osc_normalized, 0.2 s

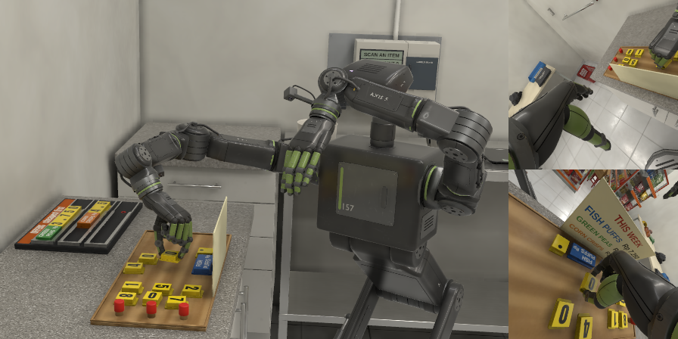R 544 -268 50, 19 5 -98, -28 96 0, 18, tips 15 23 124, 15 69 125, 6 44 69, -10 40 61, -21 39 56. L 427 -8 237, 0 0 -100, -100 0 0, 96, tips 15 12 123, 21 -106 124, 4 -106 125, -13 -107 122, -28 -104 102. Base. Camera 1713 714 671, -81 -53 -27, -55 83 3

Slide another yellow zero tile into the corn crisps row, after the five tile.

[-0.103, -0.193, 0.045, -0.019, -0.007, -0.334, 0.94, 0.000, 0.000, 0.000, 0.000, 0.000, 0.000, 0.000, 0.000, -0.011, 0.000, 0.003, -0.011, -0.002, 0.001, -0.007, 0.000, 0.000, 0.000, 0.000, 0.000, 0.000, -1.00, 0.000, 0.000, 0.000, 0.000, 0.000, 0.000, 0.000, 0.000, 0.000, 0.000, 0.000, 0.000, 0.000, 0.000, 0.000, 0.000, 0.000, 0.000]
